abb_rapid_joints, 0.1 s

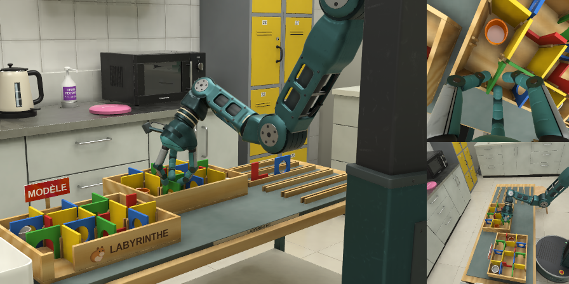R joints -17 24 89 42 -98 99, 504 214 96, 17 9 -98, 29 -96 -3, 25, tips 0 -24 152, 16 9 151, -17 10 152. Torso joints 716. Base. Camera -803 723 486, 88 -42 -20, -43 -90 0
MoveAbsJ [-17.3,23.6,89.1,42.3,-98.1,98.5], vmax, fine, tool0;
g_MoveTo 24.8;
Set_thumb [0.0,-24.2,152.0];
Set_index [16.2,9.4,151.0];
Set_middle [-16.6,9.6,151.7];
Set_torso [716.0];
Set_base [0.0,0.0,0.0];

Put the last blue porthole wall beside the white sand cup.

MoveAbsJ [-15.5,24.8,94.2,43.0,-102.2,103.7], vmax, fine, tool0;
g_MoveTo 34.0;
Set_thumb [0.0,-26.1,152.3];
Set_index [21.5,11.9,151.6];
Set_middle [-21.6,13.0,152.3];
